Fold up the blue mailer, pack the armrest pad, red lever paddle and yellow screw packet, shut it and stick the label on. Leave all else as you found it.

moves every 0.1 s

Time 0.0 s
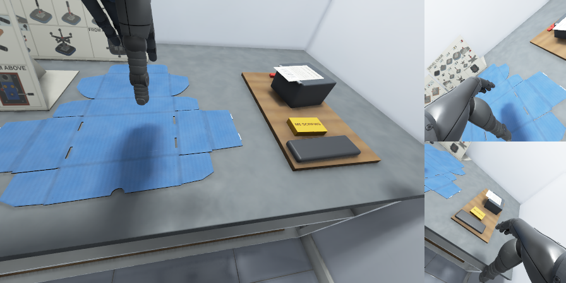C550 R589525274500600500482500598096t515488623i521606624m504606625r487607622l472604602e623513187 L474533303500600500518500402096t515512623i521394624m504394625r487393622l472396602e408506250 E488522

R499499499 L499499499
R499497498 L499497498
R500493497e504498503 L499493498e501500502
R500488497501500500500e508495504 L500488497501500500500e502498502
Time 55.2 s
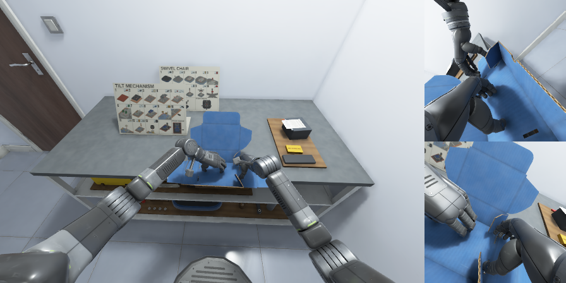C546 R530665356474597501505500600067t516506624i521587625m504587625r488588621l472590609e573629260 L496669359502598518400501502063t514491624i520413625m504413625r488411621l473411609e429616291 E504545

R537498499
R536497499t499500500
R535497499
R528498499
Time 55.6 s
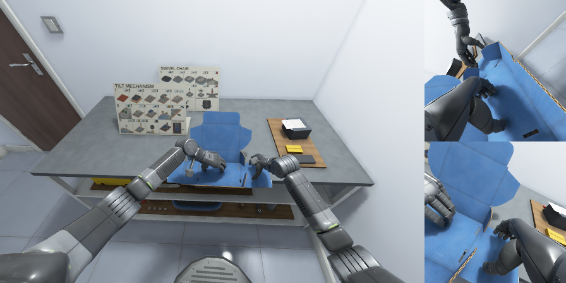C546 R545664355474597502505500600067t515505624i521588625m504587625r488588621l472590609e583627257 L496669359502598518400501502063t514491624i520413625m504413625r488411621l473411609e428616291 E504545

R518499499
R508499500
R503499501
hold
hold
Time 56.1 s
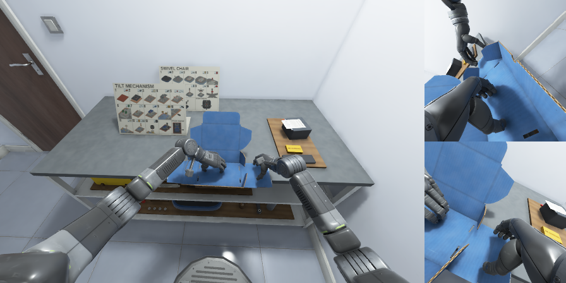C546 R549663355474597501505500600067t515505624i521588625m504587625r488588621l472590609e586626256 L496669359502598518400501502063t514491624i520413625m504413625r488411621l473411609e428616291 E504545

R503499495504499497500t500503500i500495500m500497500r500497500l500498500
R507497488509497495500t500509500i500490500m500492500r500491500l500492500
R513496479516496492500t500503500i500496500m500496500r500493500l500494500
R517495473521495489500t500510500i499495501m500497500r500494500l500494500
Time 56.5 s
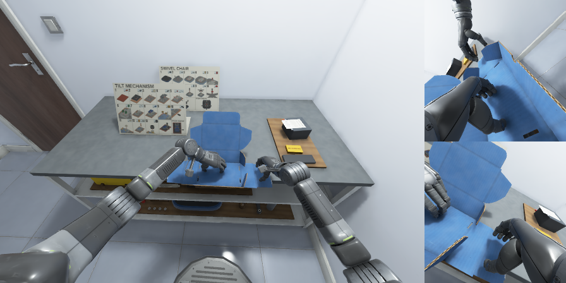C546 R552662351480597513501487599055t515511624i521581625m504582625r488581621l473583609e590627247 L496669359502598518400501502063t514491624i520414625m504413625r488411621l473411609e428616290 E504545

R518496469524494488500t500501500m500498500r500498500l500499500
R517499469525494489500t500504500i500495500m500495500r500496500l500496500
R511507467526495494500t500503500i500496500m500495500
R505515465527495499500t500505500i500496500m500499500l500497500
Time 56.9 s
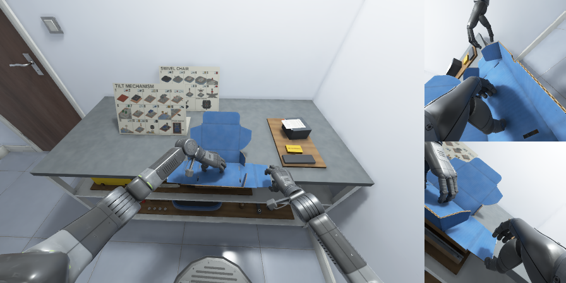C546 R559662339491588547490453587047t515515624i521577625m504578625r488577622l472579609e593627222 L496669359502598518400501502063t514491624i520414625m504413625r488411621l473411609e428616291 E504545

R501522465526495502500t501519497i500489498m500496499
R500527467526495503500t500502500i500498500m500499500
R499533477524496504500t499497500i500502500m500498500
R499536489520498504500i500506501
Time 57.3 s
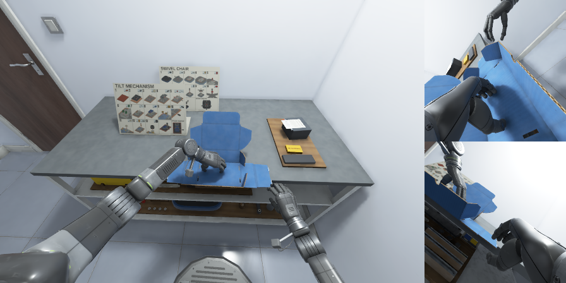C546 R560672327484564575487424563037t515522624i521573625m504576625r488577622l472578609e579631206 L496669359502598518400501502063t513491624i520413625m504413625r488411621l473411609e428616291 E504545

R498538498517499504500
R498537503515500503500
R498529504512500503500
R498520503507500502500
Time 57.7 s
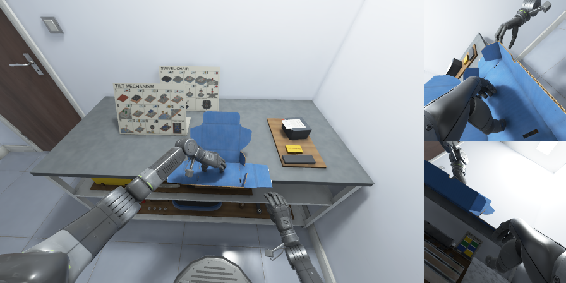C546 R559686327481545587491411544042t515518624i521576626m504575625r488577622l472578609e569636218 L496669359502598518400501502063t513491624i520413625m504413625r488411621l473411609e428616291 E504545

R499511502503500501500
hold
hold
hold
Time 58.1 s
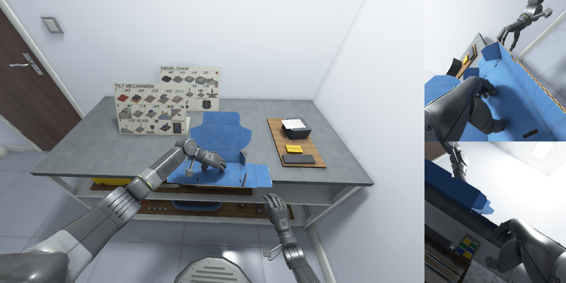C546 R559688328481542589491409541042t515518624i521576626m504575625r488577622l472578609e568637222 L496669359502598518400501502063t513491624i520413625m504413625r488411621l473411609e428616291 E504545

R500500505
R500499511
R500499519
R500499524500501500500
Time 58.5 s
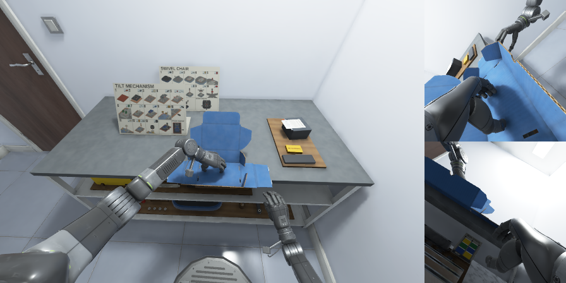C546 R559688332481542589491409541043t515518624i521576626m504575625r488577622l472578609e568637226 L496669359502598518400501502063t513491624i520413625m504413625r488411621l473411609e428616291 E504545

R500496525
R500492522498501499500
R501484515496500499500
R501475508495498498500
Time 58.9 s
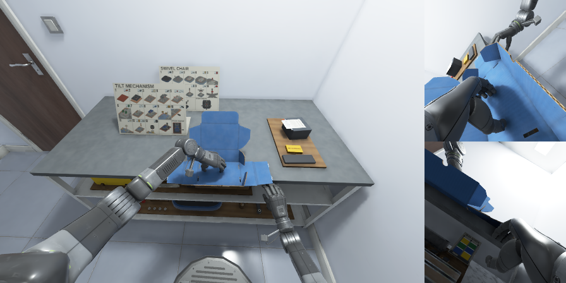C546 R560685340482544588491410543042t515518624i521576626m504575625r488577622l472578609e568637229 L496669359501598518400501501063t514491624i519413625m504413625r488411621l473411609e428616291 E504545

R501470503494494498500
R500467502493489498500m499501500
R499467503493485498500
R497469503492481497500
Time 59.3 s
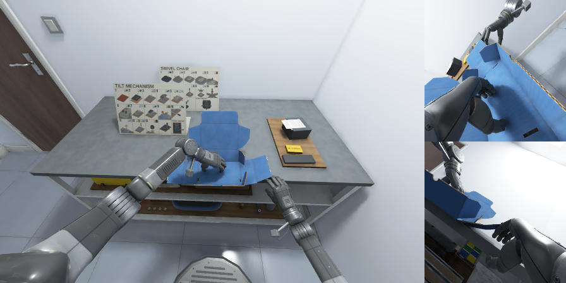C546 R559672341471553580482415550042t515518624i521576626m504575625r488576621l472578609e583633224 L496669359501598518400501501063t514492624i519413625m504413625r488411621l473411609e428616291 E504545

R494471504491478495500m500502500
R492474505491477494500m500501500
R492476507491476493500
R492477508490476492500
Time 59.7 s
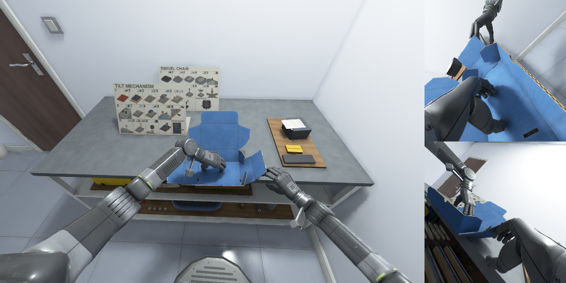C546 R555661342453565559458424550043t515518624i521575626m503576625r488576621l472578609e606617235 L496669359501598518400501501063t514492624i519414625m504413625r488411621l473411609e428616291 E504545

R491479509490476491500m501499500
R489480510491476490500
R488481512492477490500
R486481513494477490500
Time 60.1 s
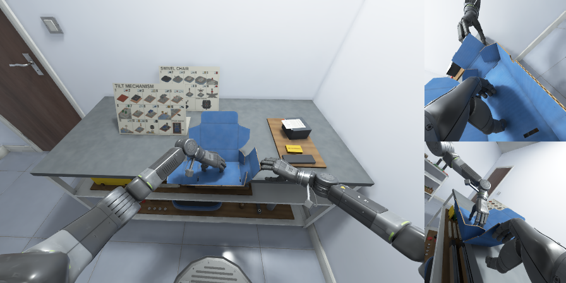C546 R551654345447579533432438540042t515518624i521575626m504576625r488576621l472578609e615600255 L495669359501598518400501501063t514492624i519414625m504413625r488411621l473411609e428616291 E504545

R483480514497478489500
R480480515499479489500
R478482515501482490500
R476486514502485490500m499501500
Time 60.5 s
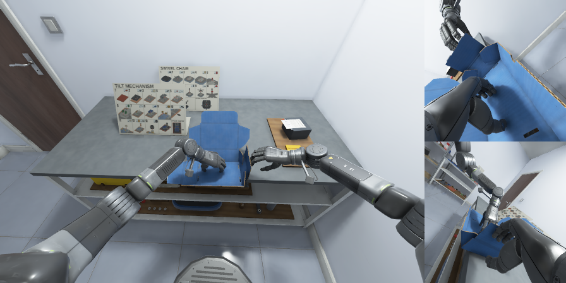C546 R544646350453587515415451517042t515518624i521576626m504574625r488576621l472578609e610592273 L496669359501598518400501501063t514492624i519414625m504413625r488411621l473411609e428616290 E504545

R472492509501491491500
R469498505500496491500m499502501
R468502503500499492500
R468503502500500492500
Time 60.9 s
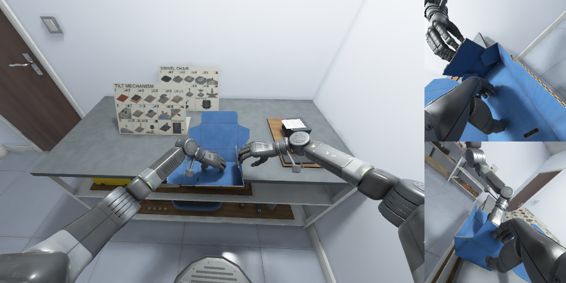C546 R532645353464592512408463509042t515518624i521575625m503576626r488576621l472578609e604589282 L496669359501598518400501501063t514492624i519414625m504413625r488411621l473411609e428616290 E504545

R474503501500500494500m500501500
R482502501500500496500
R491501501i500504500m501499499
Ri500505500
